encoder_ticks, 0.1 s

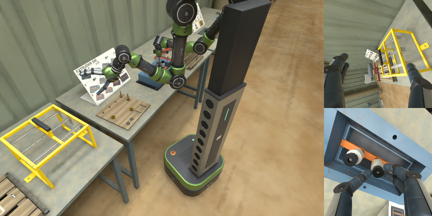R joints -27 22 67 -33 -73 -114, 589 -19 971, -6 3 -100, -82 56 6, 25, tips 0 -22 145, 12 21 146, -12 21 146. L joints 68 -5 135 0 -100 0, 260 664 1246, 36 87 -34, -13 -32 -94, 126, tips 0 75 145, 12 -74 147, -12 -74 147. Torso joints 833. Base. Camera -625 867 1846, 58 -44 -68, -60 -80 1
1742,2299,2810,1671,1218,756,25,0,-22,145,12,21,146,-12,21,146,2825,1989,3586,2053,912,2044,126,0,75,145,12,-74,147,-12,-74,147,833,0,0,2048

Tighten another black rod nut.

1772,2249,2884,1846,1388,344,25,0,-22,145,12,20,146,-12,20,146,2825,1989,3585,2052,913,2044,126,0,75,145,12,-74,147,-12,-74,147,833,0,0,2048
